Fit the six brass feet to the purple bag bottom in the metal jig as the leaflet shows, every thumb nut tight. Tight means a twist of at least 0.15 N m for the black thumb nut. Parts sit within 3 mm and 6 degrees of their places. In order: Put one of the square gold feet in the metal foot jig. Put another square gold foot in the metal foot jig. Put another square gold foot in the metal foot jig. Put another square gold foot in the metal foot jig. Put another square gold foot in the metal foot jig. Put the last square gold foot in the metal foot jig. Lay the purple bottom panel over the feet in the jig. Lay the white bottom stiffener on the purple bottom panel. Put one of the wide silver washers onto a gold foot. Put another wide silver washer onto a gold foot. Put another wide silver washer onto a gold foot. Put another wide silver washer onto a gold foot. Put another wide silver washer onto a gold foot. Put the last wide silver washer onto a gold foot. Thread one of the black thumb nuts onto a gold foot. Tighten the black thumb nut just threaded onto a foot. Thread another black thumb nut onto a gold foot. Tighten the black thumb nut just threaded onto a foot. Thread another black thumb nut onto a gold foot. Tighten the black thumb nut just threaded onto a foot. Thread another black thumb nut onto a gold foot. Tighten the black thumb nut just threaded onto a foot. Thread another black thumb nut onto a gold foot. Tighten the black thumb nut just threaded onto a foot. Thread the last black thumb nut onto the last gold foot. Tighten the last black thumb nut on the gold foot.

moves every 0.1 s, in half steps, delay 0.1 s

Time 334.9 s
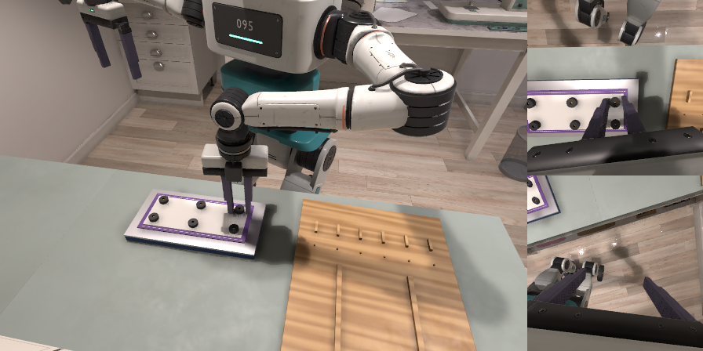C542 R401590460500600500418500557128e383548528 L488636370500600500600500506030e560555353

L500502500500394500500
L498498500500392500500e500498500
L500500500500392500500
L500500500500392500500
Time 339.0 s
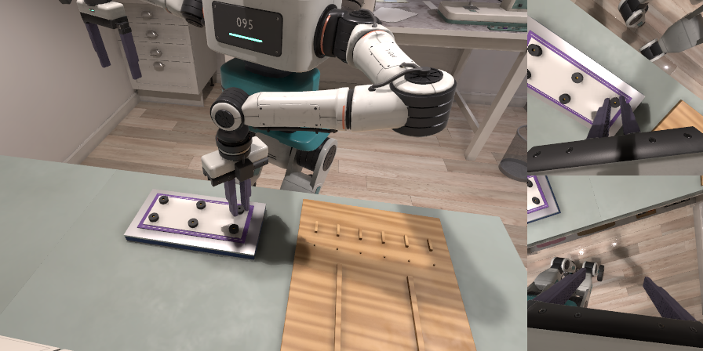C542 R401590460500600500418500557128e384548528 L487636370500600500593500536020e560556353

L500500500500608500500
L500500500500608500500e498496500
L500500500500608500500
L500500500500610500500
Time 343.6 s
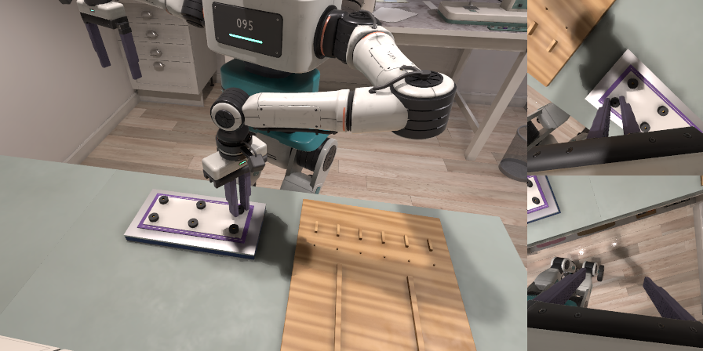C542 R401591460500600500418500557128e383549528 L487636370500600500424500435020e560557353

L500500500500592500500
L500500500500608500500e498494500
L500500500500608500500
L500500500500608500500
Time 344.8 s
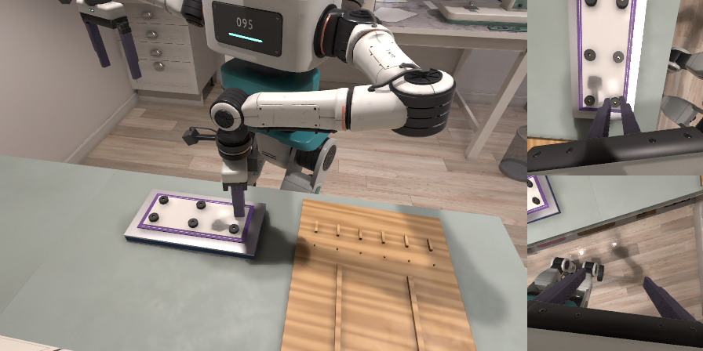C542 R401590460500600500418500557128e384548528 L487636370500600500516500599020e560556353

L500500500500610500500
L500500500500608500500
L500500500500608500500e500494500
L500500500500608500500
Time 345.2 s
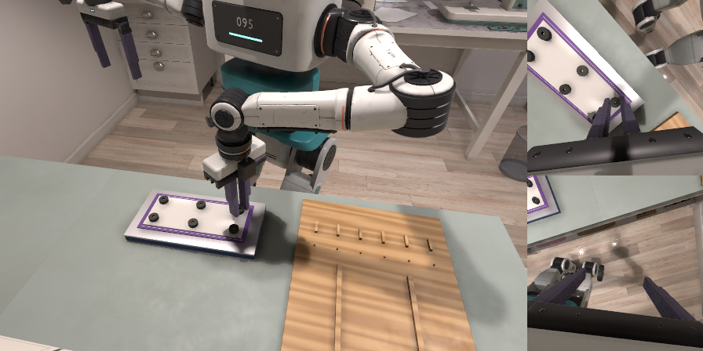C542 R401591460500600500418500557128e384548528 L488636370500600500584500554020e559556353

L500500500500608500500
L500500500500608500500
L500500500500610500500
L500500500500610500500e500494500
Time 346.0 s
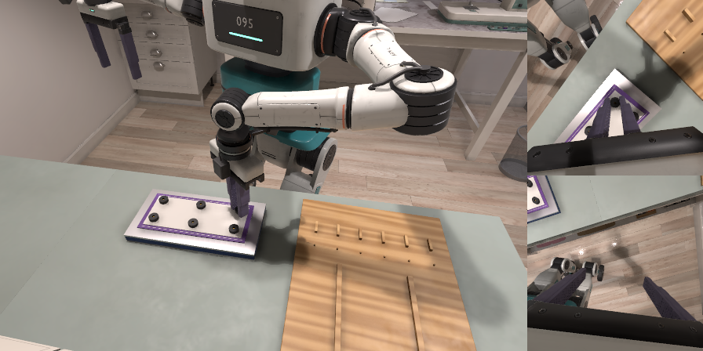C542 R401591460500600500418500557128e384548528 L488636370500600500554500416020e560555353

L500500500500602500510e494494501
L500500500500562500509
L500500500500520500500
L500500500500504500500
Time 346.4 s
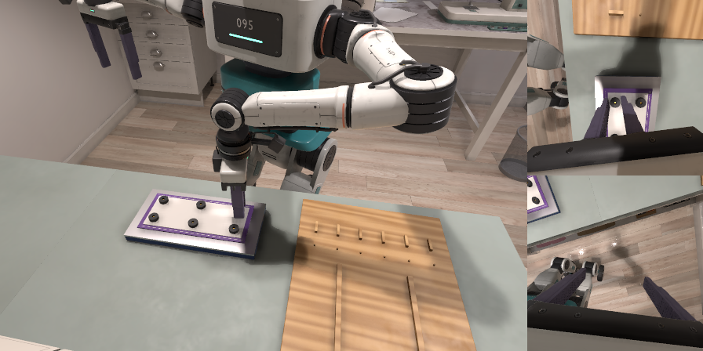C542 R401591460500600500418500557128e384548528 L487636370500600500498500400029e560555353

L500500500500492500500
L500500500500452500500
L500500498500412500500
L500502500500396498500
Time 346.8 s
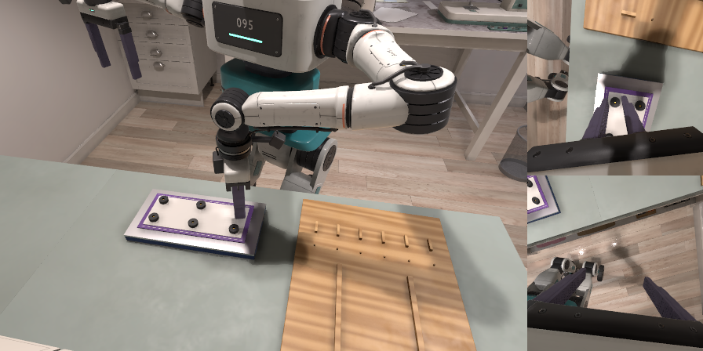C542 R401591460500600500418500557128e384548528 L487636370500600500532500405029e560555353

L500502500500392498500e496498499
L500500500500392500500
L500498500500392500500
L500500500500390500500
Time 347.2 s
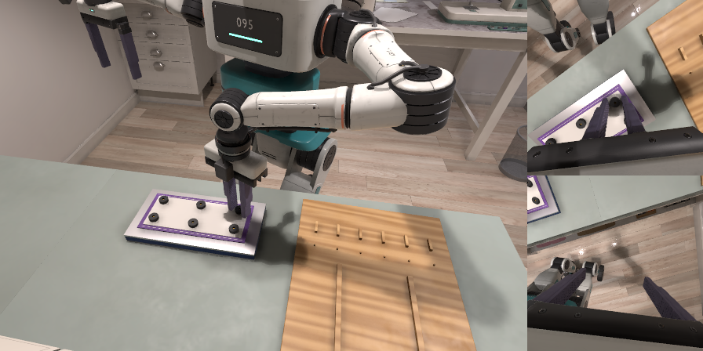C542 R401591460500600500418500557128e384548528 L488636370500600500592500460029e559555353

L500500500500390500500e500498500
L500500500500392500500
L500500500500392500500
L500502500500392500500
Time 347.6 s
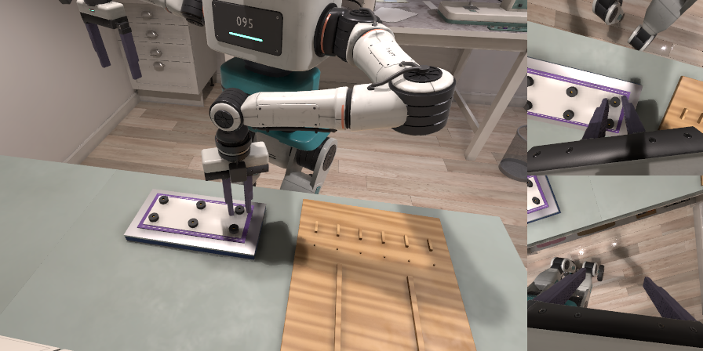C542 R401591460500600500418500557128e384548528 L488636370500600500591500541029e559556353

L500500500500392500500e502498500
L500500500500392500500
L498498502498392500500
L500500500498392500500
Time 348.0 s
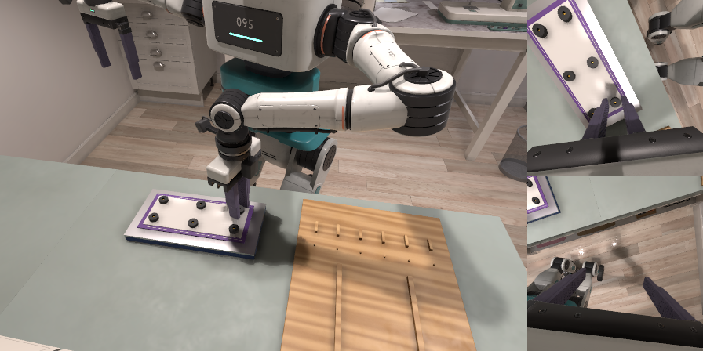C542 R401591460500600500418500557128e384548528 L487636370500600500530500595029e559556353

L500500500500392500500e502500500
L500500500500390500500
L500500500500390500500
L500500500500392500500
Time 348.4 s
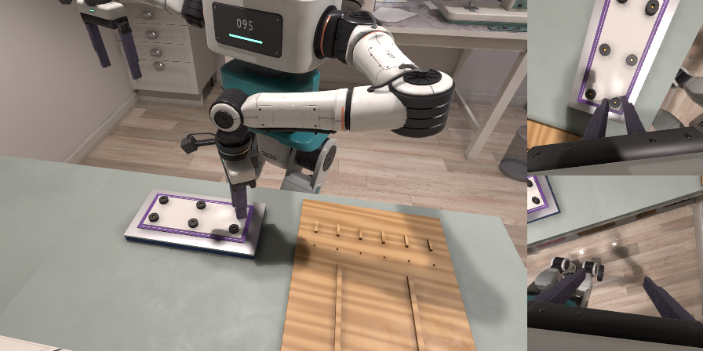C542 R401591460500600500418500557128e383549528 L487636370500600500459500591029e559556353

L500500500500392500500e500498500
L500500500500392500500
L500500500498392500500
L502502500500392500500
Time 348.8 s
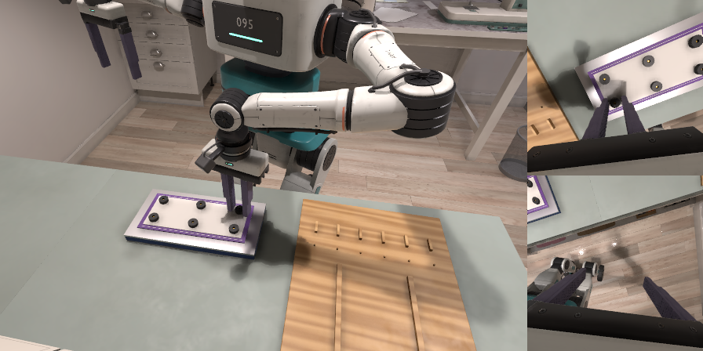C542 R401591460500600500418500557128e384548528 L487636370500600500402500520029e560557353

L500500500500392500500e500500500
L500500500500392500500
L500500500500398500471
L500500500500438498500
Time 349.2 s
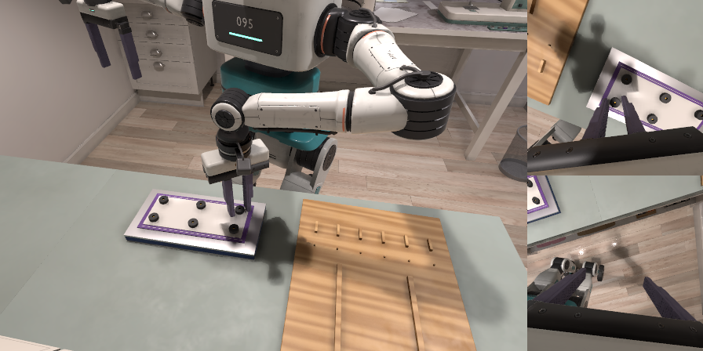C542 R401591460500600500418500557128e384548528 L488636370500600500418500443029e560558353

L500498500500480498500
L500500500500496500500
hold
hold
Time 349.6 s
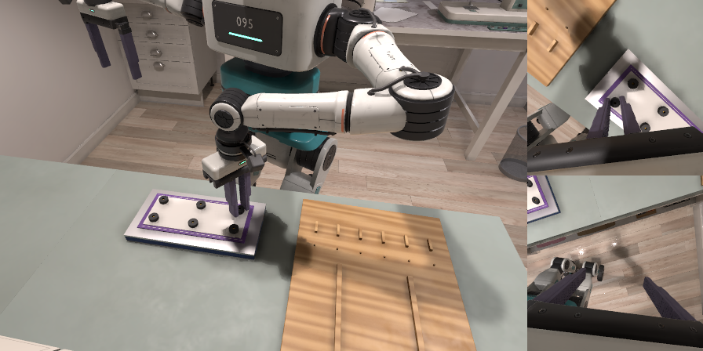C542 R401591460500600500418500557128e384548528 L488636370500600500424500435021e560558353

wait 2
L500500500500546500500e500492500
L500500500500594500500
L500500500500608500500
L500500500500608500500
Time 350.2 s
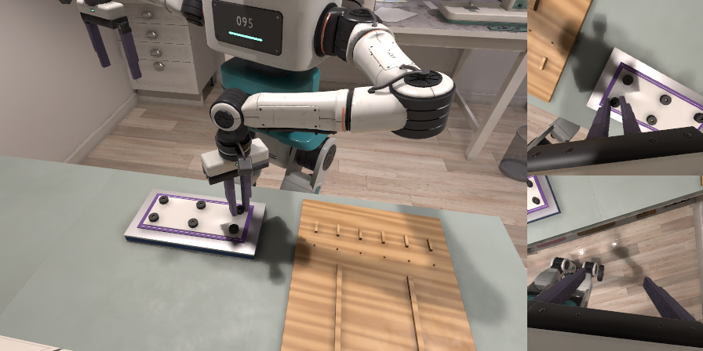C542 R401591460500600500418500557128e384548528 L488636370500600500406500466021e560557353

L500500500500608500500
L500500500500608500500e502496500
L500500500500610500500
L500500500500610500500
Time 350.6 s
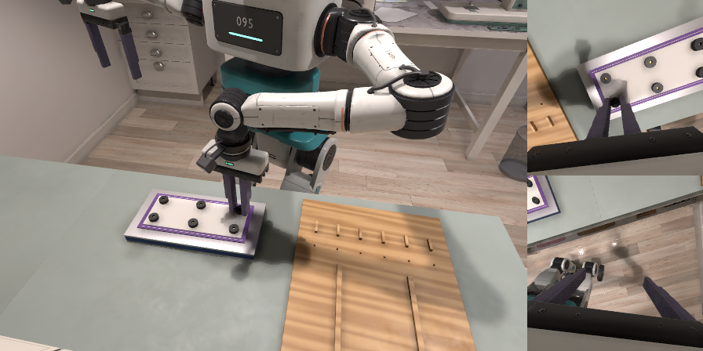C542 R401591460500600500418500557128e384548528 L487636370500600500411500546021e559557353

L500500500502608500500e502494500
L500500500502608500500
L500500500500608500500
L500500500500608500500
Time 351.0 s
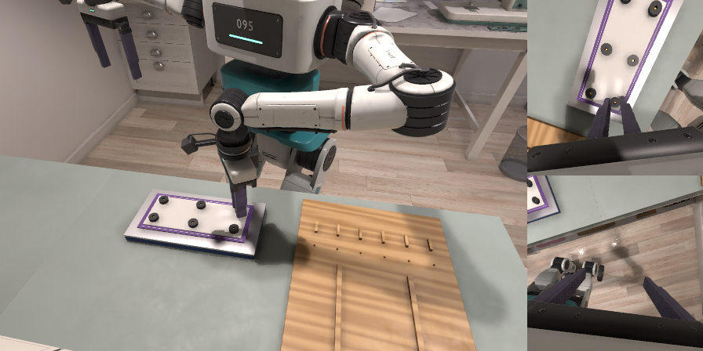C542 R401591460500600500418500557128e383549528 L487636370500600500485500599021e559556353

L500500500500608500500e500498500
L500500500500610500500
L500500500500610500500
L500500500500608500500e500494500
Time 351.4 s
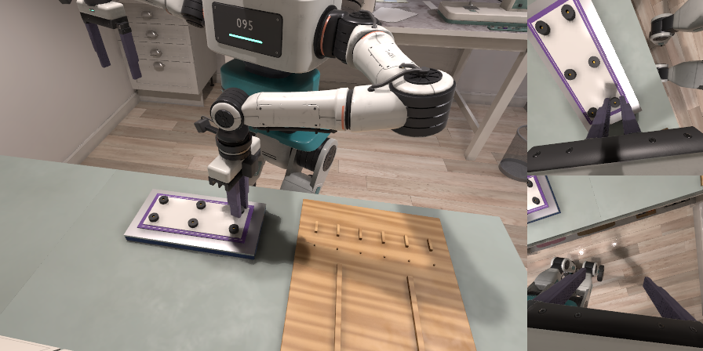C542 R401591460500600500418500557128e383548528 L487636370500600499564501577021e560556353

L500500500500608500500
L500500500500608500500
L500500500500608498500
L500500500500610498500
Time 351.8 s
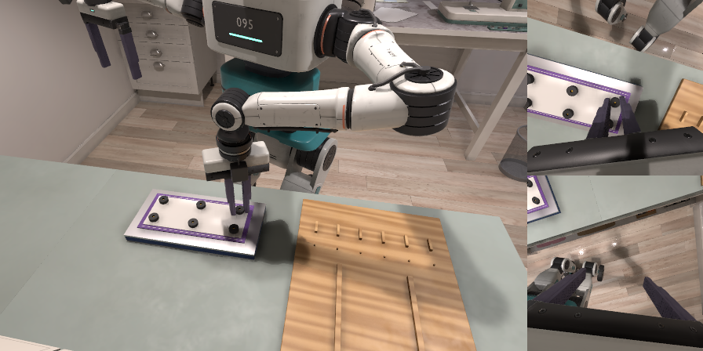C542 R401591460500600500418500557128e384548528 L487636370499600500599501515021e560556353

L500500500500610500500e500494500
L500500500500608500500
L500500500500608500500
L500500500500608500500
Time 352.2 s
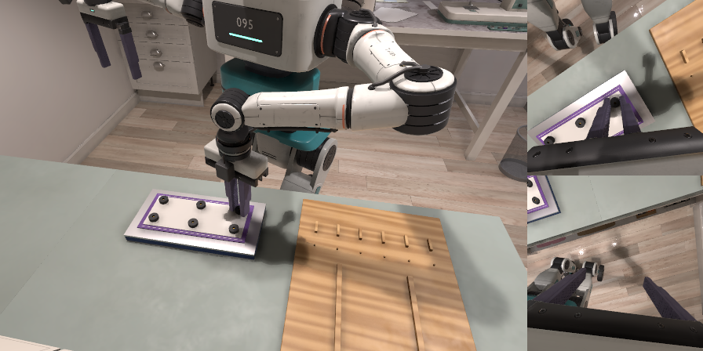C542 R401591460500600500418500557128e384548528 L487636370500600500570500429021e559555353

L500500500500608500500e500494500
L500500500500602500510
L500500500500564500508
hold
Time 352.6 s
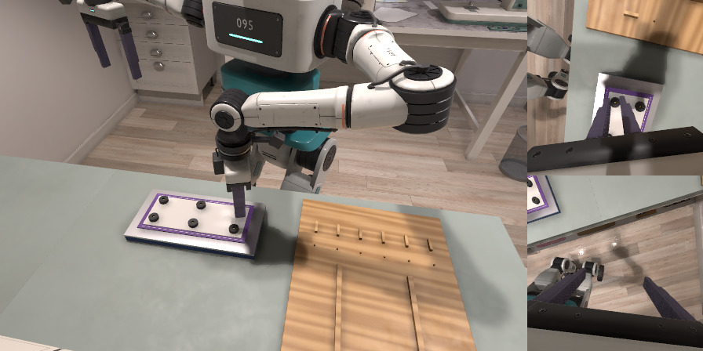C542 R401591460500600500418500557128e384548528 L487636370500600500507500400021e559555353

hold
L500500498498492500500
L500502498500454500500
L500500500500412500500
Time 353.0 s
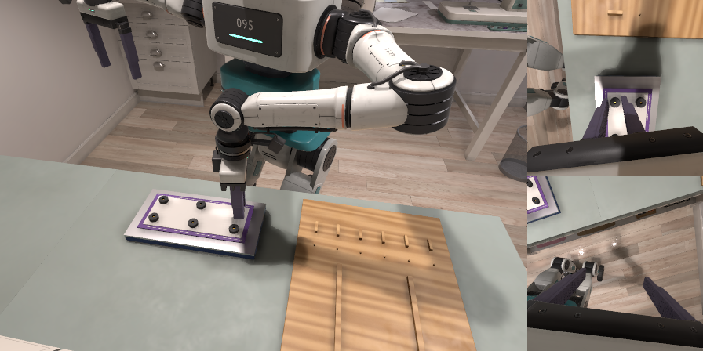C542 R401591460500600500418500557128e383548528 L487636370500600500500500400029e559555353

L500500500500394500500
L500500502500392500500e500496500
L500500500500392500500
L500500500500392500500
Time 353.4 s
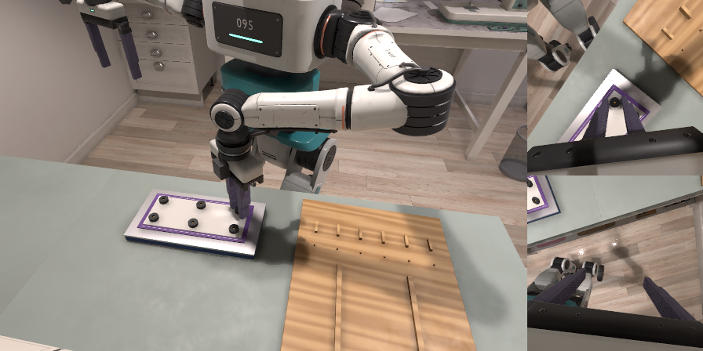C542 R401591460500600500418500557128e383548528 L488636370500600500567500426029e559555353

L500500500500390500500
L500500500500390500500e500498500
L500500500500392500500
L500500500500392500500
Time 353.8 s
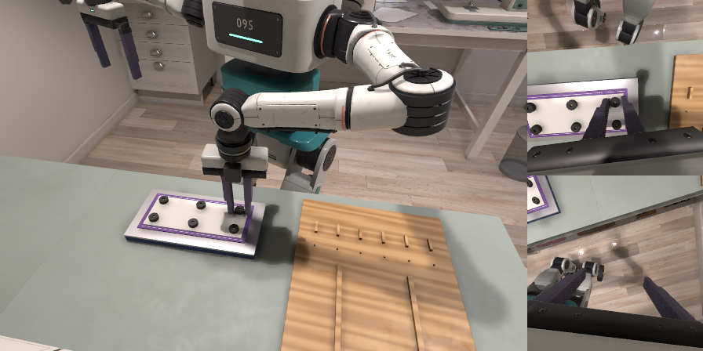C542 R401591460500600500418500557128e383548528 L487636370500600500599500511029e559555353

L500500500500392500500
L500500500500392500500e500498500
L500500500500392500500
L498500500500392500500
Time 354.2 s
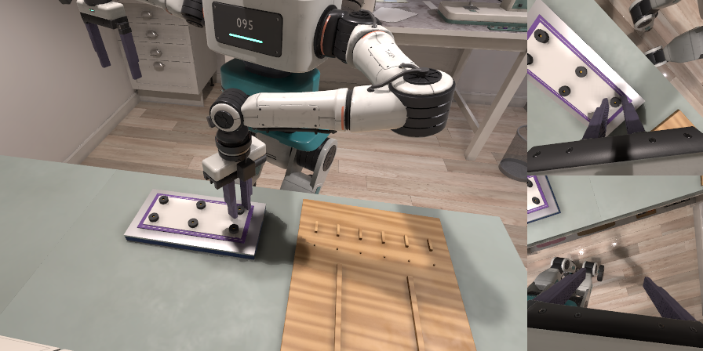C542 R401590460500600500418500557128e384548528 L488636370500600500558500581029e559556353

L500500500500392500500
L500500500500392500500e502498500
L500500500500390500500
L500500500498390500500
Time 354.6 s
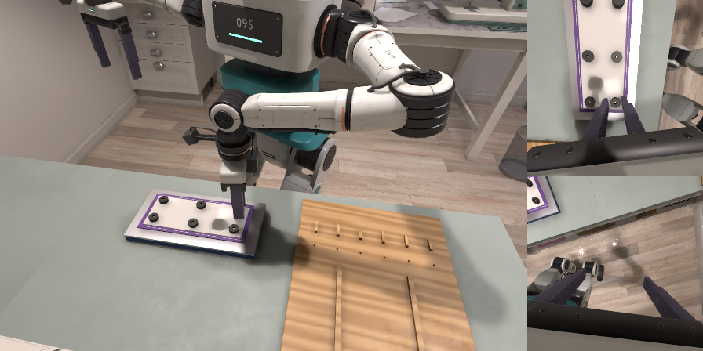C542 R401591460500600500418500557128e383549528 L488636370500600500479500598029e559556353

L500500500498392500500
L500500500500392500500
L500500500500392500500e500498500
L500500500500392500500
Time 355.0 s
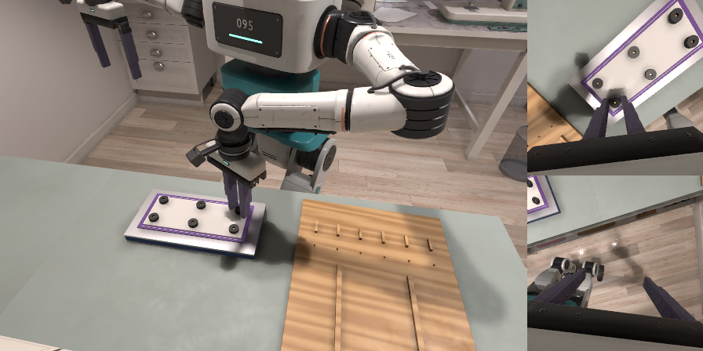C542 R401591460500600500418500557128e383548528 L487636370500600500413500550029e560557353

L500500500500392500500
L502502500500392500500
L500500500500392500500e500500500
L500500500500398500471
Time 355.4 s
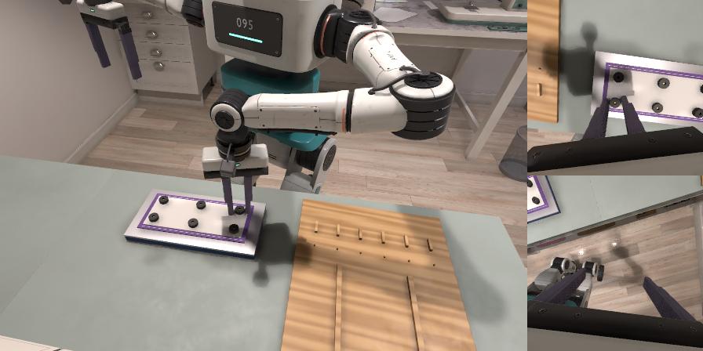C542 R401591460500600500418500557128e384548528 L488636370500600500405500469029e560557353

L500500500500436500500
L500500500
hold
hold
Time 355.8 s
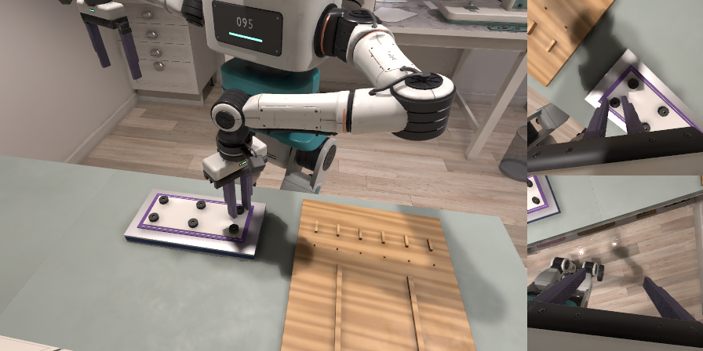C542 R401591460500600500418500557128e384548528 L488636370500600500424500435029e560557353

L500500500500500500500
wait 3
L500500500500546500500
L500500500500592500500
Re500502500 L500500500500608500500e496492499
